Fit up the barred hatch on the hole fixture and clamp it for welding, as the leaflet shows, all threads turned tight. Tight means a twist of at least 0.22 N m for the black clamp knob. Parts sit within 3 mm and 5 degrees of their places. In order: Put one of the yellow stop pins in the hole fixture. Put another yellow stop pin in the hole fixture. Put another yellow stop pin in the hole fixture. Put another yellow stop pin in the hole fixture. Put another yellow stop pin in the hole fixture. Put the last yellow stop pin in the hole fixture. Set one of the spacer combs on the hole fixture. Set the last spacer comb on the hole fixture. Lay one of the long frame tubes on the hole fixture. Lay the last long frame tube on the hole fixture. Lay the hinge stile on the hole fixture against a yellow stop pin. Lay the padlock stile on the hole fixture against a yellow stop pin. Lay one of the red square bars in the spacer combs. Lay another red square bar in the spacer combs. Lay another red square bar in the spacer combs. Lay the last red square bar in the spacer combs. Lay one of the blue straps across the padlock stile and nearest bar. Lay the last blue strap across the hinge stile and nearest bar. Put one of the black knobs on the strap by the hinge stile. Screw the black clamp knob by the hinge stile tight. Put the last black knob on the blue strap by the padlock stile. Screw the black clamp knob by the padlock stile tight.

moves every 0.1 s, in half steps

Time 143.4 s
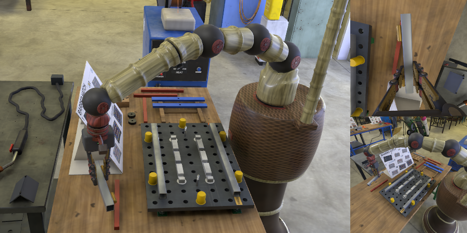C531 R456708491500600500409500459024e538608552

R530478504499462498500
R531478502499464498500
R531480502499464498500
R528482502500464500500
R528486502500464500500
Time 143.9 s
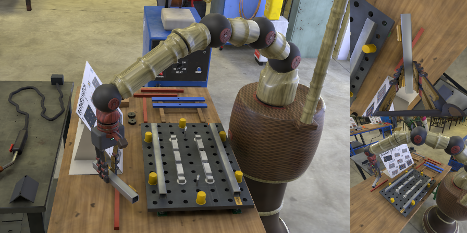C531 R464705490499600501429500430024e542599552

R530488504499462498500
R530486504499462498500
R528486502499464498500
R530488501499464498500
R528490502499464498500
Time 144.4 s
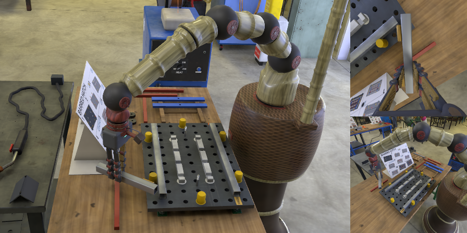C531 R471703490500600500458500409024e547593553

R528490502499464498500
R530492504499462498500
R530492504499462498500
R528490502499464498500
R530492501500464497500
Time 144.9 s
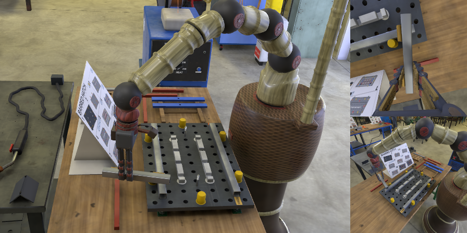C531 R478703490500600500493500400024e551587554

R530494501502464499500
R528494502500464500500
R528492502499462498500
R530492504499462498500
R530494504500464497500
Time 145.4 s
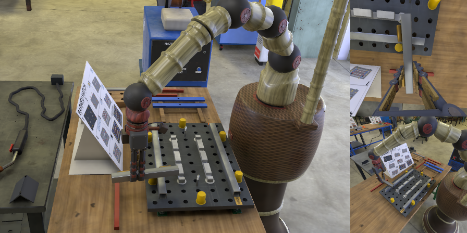C531 R486703490500600500529500404024e555583554

R528494502500464497500
R528494502500462500500
R530494504500462500500
R528492502499464498500
R528492502500464497500
